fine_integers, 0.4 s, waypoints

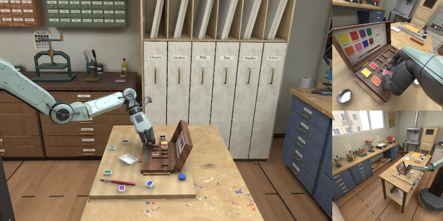R 313 -644 70, 8 -30 -95, -97 -26 0, 7, tips 22 37 129, 24 72 131, 8 54 76, -13 51 68. Base. Camera -943 -662 713, 94 -4 -35, -4 -100 1
31310,-64436,6973,23240,-17783,3762,712,2247,3657,12910,2436,7196,13098,824,5362,7599,-1343,5125,6796,0,0,0

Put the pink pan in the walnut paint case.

30927,-65944,6487,20777,-20232,3378,0,2242,4244,12688,2509,6723,12881,823,5354,7623,-1339,5044,6841,-14,0,4
